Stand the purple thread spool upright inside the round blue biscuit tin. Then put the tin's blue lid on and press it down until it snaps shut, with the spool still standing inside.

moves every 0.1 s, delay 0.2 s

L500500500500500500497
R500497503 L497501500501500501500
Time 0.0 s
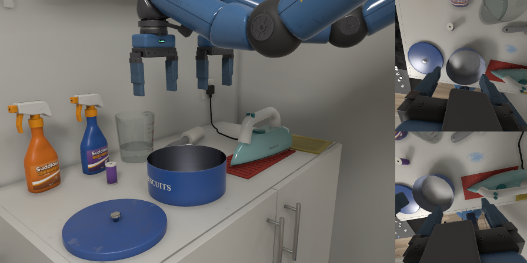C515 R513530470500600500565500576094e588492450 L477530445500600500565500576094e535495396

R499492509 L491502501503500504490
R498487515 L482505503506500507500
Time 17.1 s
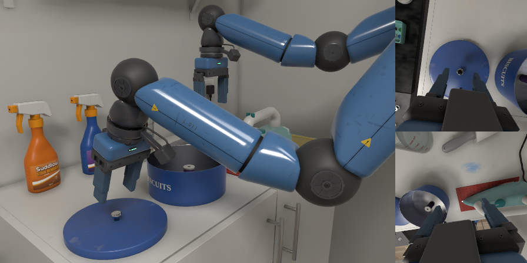C515 R511544483500600500565500576094e584506457 L461571395474594522565500576057e547546361

hold
L499508501
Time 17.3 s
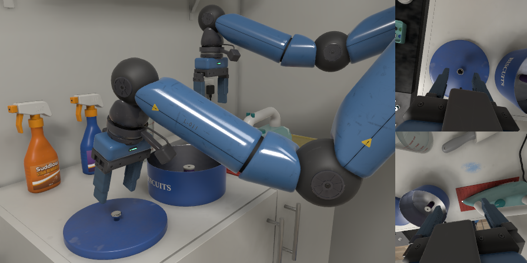C515 R511544483500600500565500576094e584506457 L461571395474594522565500576057e548546361

L498517503500500500487
L497523504
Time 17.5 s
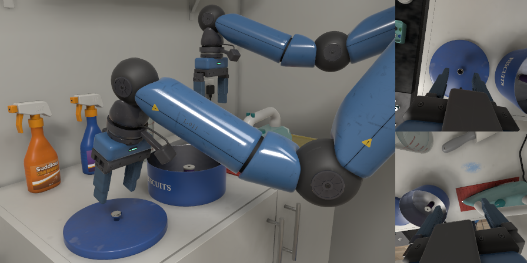C515 R511544483500600500565500576094e584506457 L461571395474594522565500576057e548546361

L497524503500500500478
L498518502
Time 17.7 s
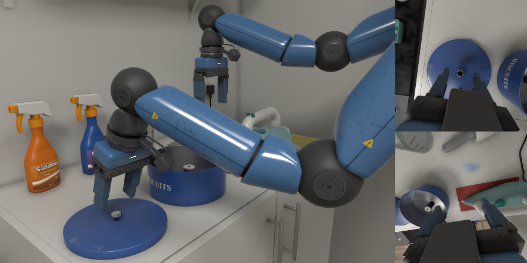C515 R511544483500600500565500576094e584506457 L461576396474594522565500576057e548546361

L499511501
hold
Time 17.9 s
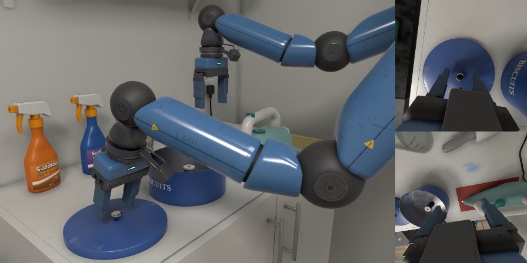C515 R511544483500600500565500576094e584506457 L460581397474594522565500576048e549547361

hold
hold
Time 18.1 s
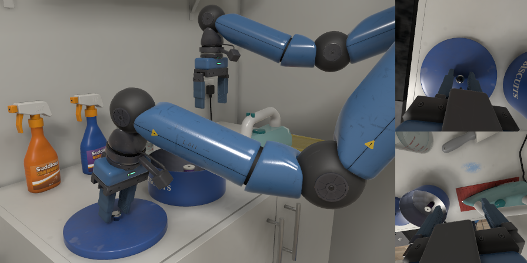C515 R511544483500600500565500576094e584506457 L460583397474594522565500576035e549547361

hold
hold
hold
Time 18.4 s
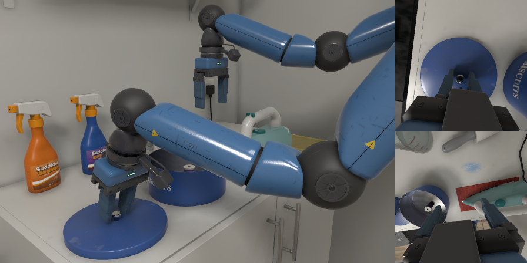C515 R511544483500600500565500576094e584506457 L460583397474594522565500576035e549547361

L500500500500500500477
hold
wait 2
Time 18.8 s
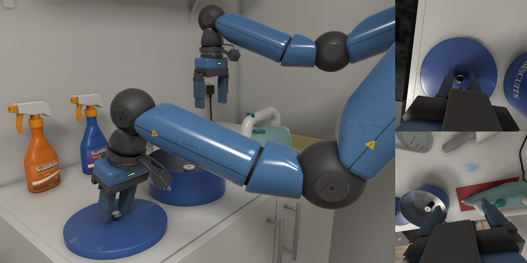C515 R511544483500600500565500576094e584506457 L460583397474594522565500576035e549547361

hold
hold
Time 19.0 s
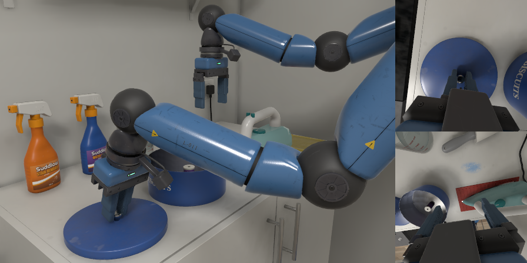C515 R511544483500600500565500576094e584506457 L460583397474594522565500576020e549547361

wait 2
L500491500
L500480500
L500468500
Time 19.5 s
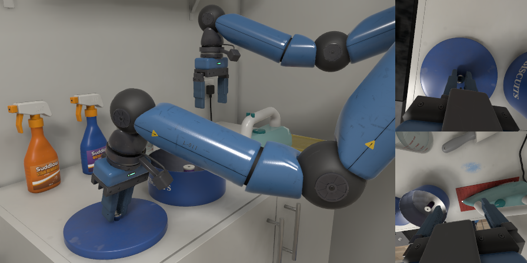C515 R511544483500600500565500576094e584506457 L460583397474594522565500576020e549547361

L501459501
L504453505
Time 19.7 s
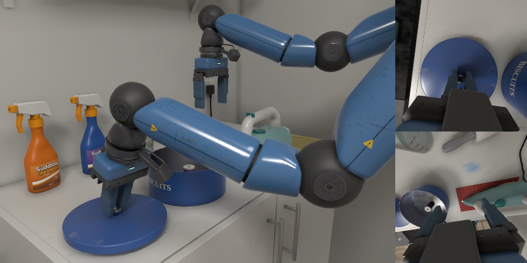C515 R511544483500600500565500576094e584506457 L459580397474594522565500576020e548546361

L509454511
L518468524
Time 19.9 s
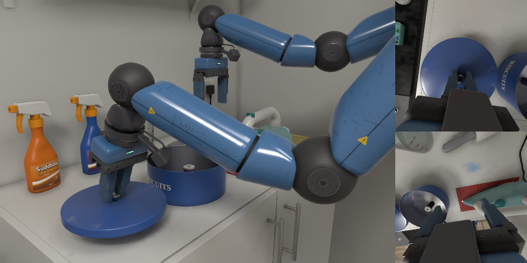C515 R511544483500600500565500576094e584506457 L460570397474594522565500576020e546545362

L527485537
L531495542
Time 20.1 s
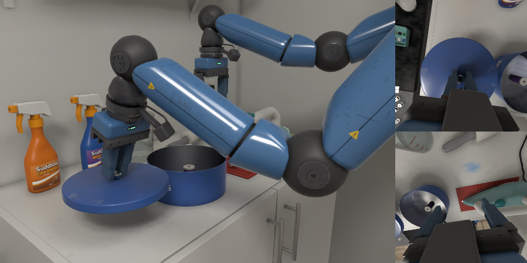C515 R511544483500600500565500576094e584506457 L461560399474594522565500576020e543543364

L531498543
L531500543
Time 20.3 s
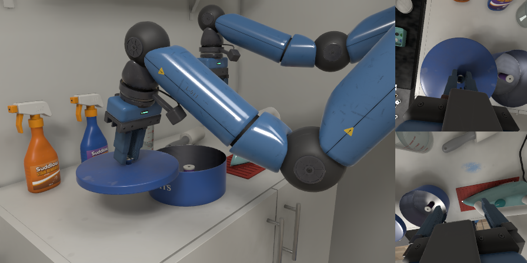C515 R511544483500600500565500576094e584506457 L467556407474594522565500576020e545543367

L532500542
L531500540
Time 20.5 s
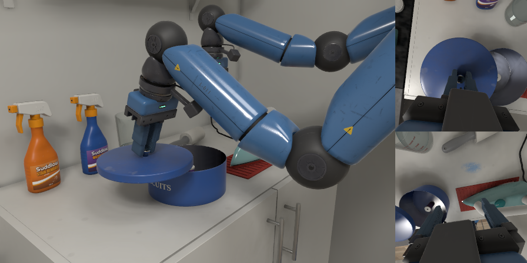C515 R511544483500600500565500576094e584506457 L474556417474594522565500576020e548544371

L528500538
L522503531
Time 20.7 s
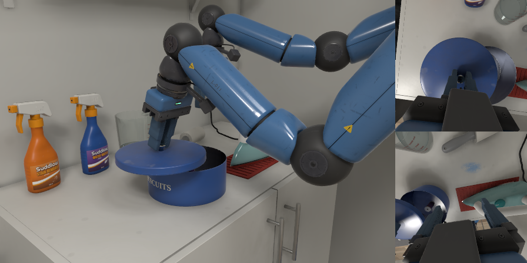C515 R511544483500600500565500576094e584506457 L481556427474594522565500576020e552544375

L517505523
L511505513
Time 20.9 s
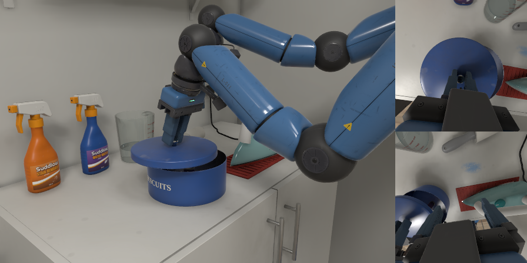C515 R511544483500600500565500576094e584506457 L486556433474594522565500576020e554544379

L505504506
L502502502
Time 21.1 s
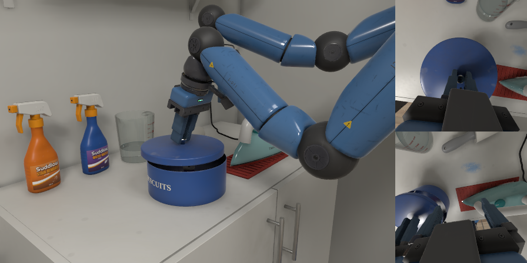C515 R511544483500600500565500576094e584506457 L491558441474594522565500576020e556544381

hold
hold
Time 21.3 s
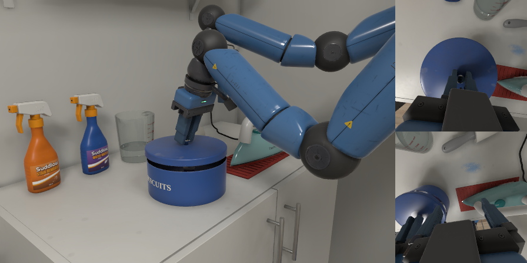C515 R511544483500600500565500576094e584506457 L493559442474594522565500576020e557545381

L501503500
L501507500
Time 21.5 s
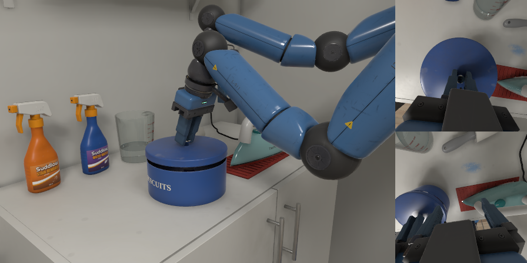C515 R511544483500600500565500576094e584506457 L493559442474594522565500576020e557545381

L500509500
L500509500
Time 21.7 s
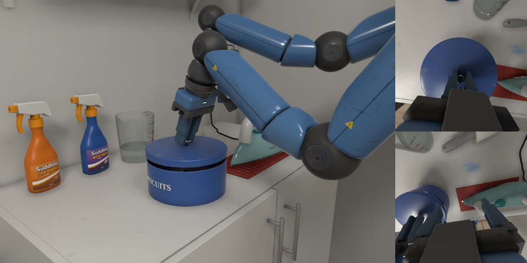C515 R511544483500600500565500576094e584506457 L493560442474594522565500576020e557545381

L500508499
L501505499
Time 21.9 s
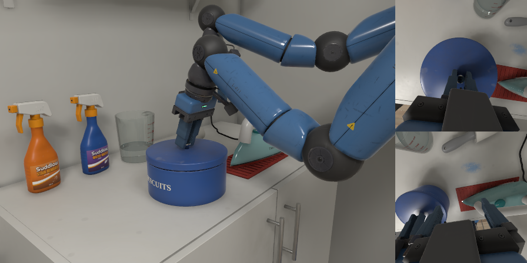C515 R511544483500600500565500576094e584506457 L493562442474594522565500576020e558545380

L501502500
hold
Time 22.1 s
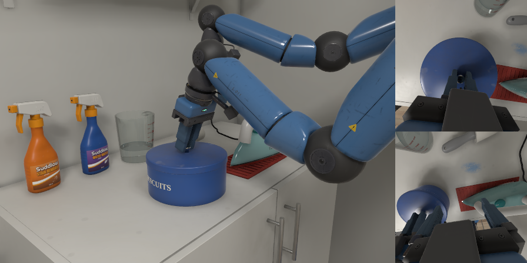C515 R511544483500600500565500576094e584506457 L493564442474594522565500576020e559546380

hold
L500499500
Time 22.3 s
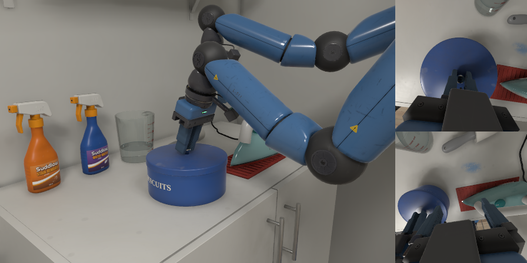C515 R511544483500600500565500576094e584506457 L493565442474594522565500576020e559546379

L500500500
L500503500
L500506499
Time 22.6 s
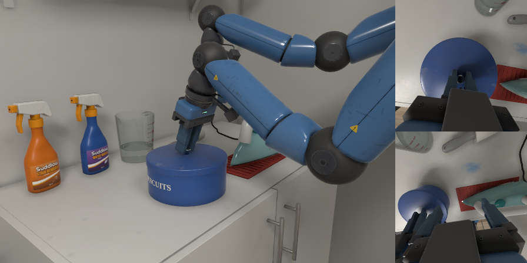C515 R511544483500600500565500576094e584506457 L493565442474594522565500576020e559546379

L501508499
L501511500
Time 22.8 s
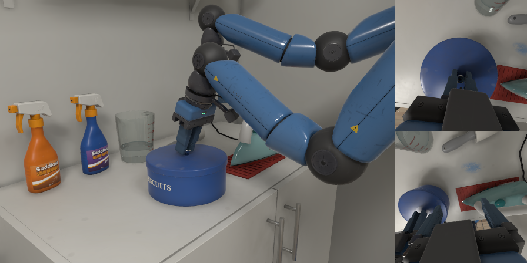C515 R511544483500600500565500576094e584506457 L493565442474594522565500576020e559546379

L500511500
hold
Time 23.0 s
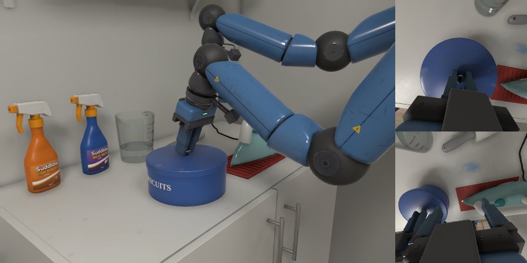C515 R511544483500600500565500576094e584506457 L493565442473593523565500576020e559546379

hold
L500506500
